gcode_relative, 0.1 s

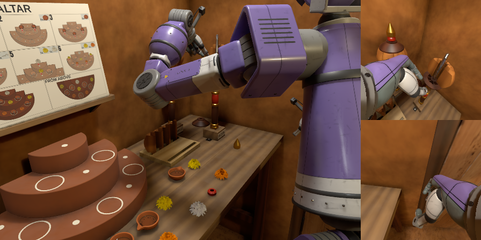R 435 -183 69, 34 22 -91, 54 -84 0, 30, tips 16 16 107, 16 78 108, 6 43 74, -10 40 66. L 545 221 407, 15 -67 -73, -96 -28 6, 15, tips 15 -26 124, 15 -67 126, 6 -43 74, -10 -40 66. Base. Camera -549 451 562, 92 -11 -37, -12 -99 -2

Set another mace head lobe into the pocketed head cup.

T1 G91 G1 X0.0 Y0.0 Z0.0 A0.0 B0.0 C0.0 S30.5
T2 G91 G1 X-11.8 Y9.4 Z-12.5 A-0.4 B-0.2 C1.8 S14.9
